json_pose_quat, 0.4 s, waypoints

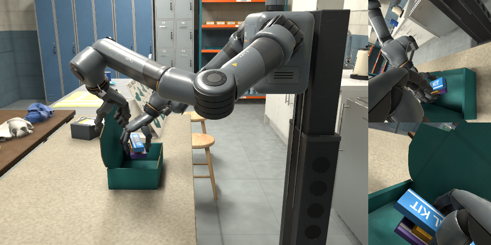R 518 12 881, 0 0 -100, 96 27 0, 51, tips 16 13 124, 27 81 125, 6 81 125, -16 81 121. L 569 173 1024, 30 -21 -93, 67 74 5, 69, tips 17 -4 123, 27 -89 124, 6 -89 124, -16 -90 121. Base. Camera 321 1155 1325, 2 -96 -29, -100 -2 0
{"right": {"position": [0.518, 0.012, 0.881], "rotation": [0.001, -0.603, -0.798, -0.002], "gripper": 0.051, "thumb": [0.016, 0.013, 0.124], "index": [0.027, 0.081, 0.125], "middle": [0.006, 0.081, 0.125], "ring": [-0.016, 0.081, 0.121]}, "left": {"position": [0.569, 0.173, 1.024], "rotation": [0.179, 0.358, 0.915, -0.043], "gripper": 0.069, "thumb": [0.017, -0.004, 0.123], "index": [0.027, -0.089, 0.124], "middle": [0.006, -0.089, 0.124], "ring": [-0.016, -0.090, 0.121]}, "base": [0.000, 0.000, 0.000]}

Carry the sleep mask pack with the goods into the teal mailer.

{"right": {"position": [0.514, 0.013, 0.834], "gripper": 0.036, "thumb": [0.017, 0.023, 0.123], "index": [0.027, 0.074, 0.124], "middle": [0.006, 0.079, 0.125], "ring": [-0.017, 0.080, 0.121]}, "left": {"position": [0.569, 0.173, 1.025], "ring": [-0.016, -0.089, 0.121]}}
